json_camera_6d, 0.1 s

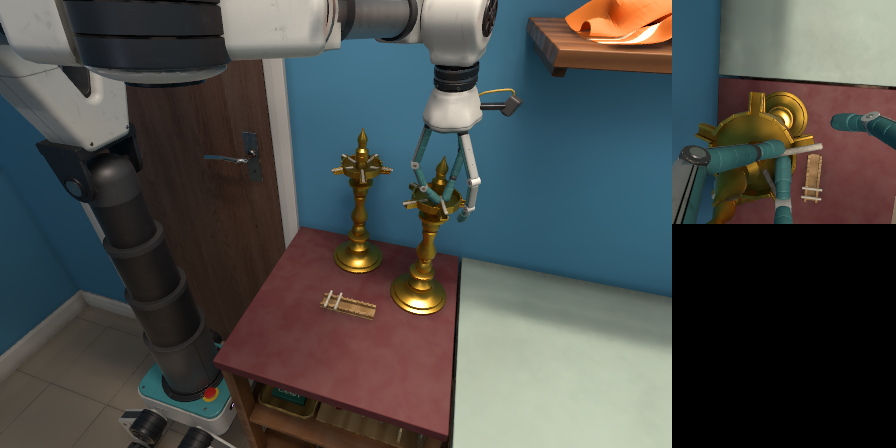R 195 -47 631, 13 75 65, -68 54 -49, 35, tips 0 -6 200, 48 28 199, -9 4 201. Camera 638, -1 -80 -60
{"arm": {"position": [0.195, -0.047, 0.631], "rotation": [0.719, 0.382, -0.580, -0.683, 0.540, -0.492], "gripper": 0.035, "thumb": [0.000, -0.006, 0.200], "index": [0.048, 0.028, 0.199], "middle": [-0.009, 0.004, 0.201]}}

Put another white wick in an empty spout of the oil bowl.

{"arm": {"position": [0.196, -0.041, 0.637], "rotation": [0.721, 0.381, -0.579, -0.682, 0.541, -0.493], "gripper": 0.020, "thumb": [0.000, -0.002, 0.198], "index": [0.048, 0.028, 0.199], "middle": [-0.005, -0.001, 0.199]}}
